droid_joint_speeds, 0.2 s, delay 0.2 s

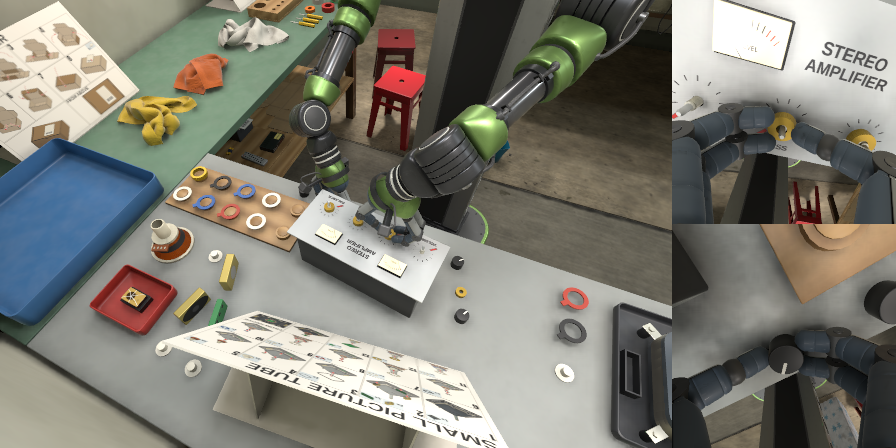R joints -2 -3 61 45 -54 82, 392 -149 2, -2 -5 -100, -29 -95 5, 19, tips 0 -19 129, 12 17 131, -12 17 131. L joints -17 5 75 38 -65 104, 480 46 121, 0 1 -100, 18 -98 -1, 11, tips 0 14 129, 12 -16 130, -12 -13 130. Torso joints 834. Base. Camera 852 185 703, -48 -34 -81, -54 84 -4

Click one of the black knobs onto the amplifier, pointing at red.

[-0.01, -0.12, 0.31, -0.09, -0.13, 0.17, 0.99, 0.000, -0.013, 0.010, 0.000, -0.001, -0.002, 0.000, 0.000, 0.000, -0.11, 0.45, -0.64, -0.52, -0.99, -1.63, 1.00, 0.000, 0.000, 0.000, 0.000, 0.000, 0.000, 0.000, 0.000, 0.000, 0.000, 0.000, 0.000, 0.00]
